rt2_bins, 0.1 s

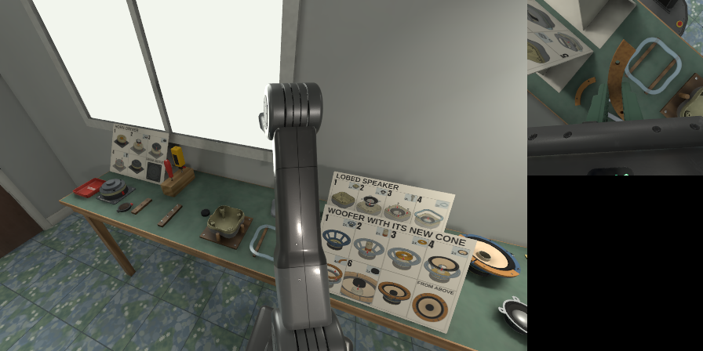R 564 137 282, -29 -29 -91, -71 71 0, 16. Base. Camera -85 31 758, 76 27 -59, 34 -94 0

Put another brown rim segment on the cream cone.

0 130 120 134 122 133 141 234 128 128 128
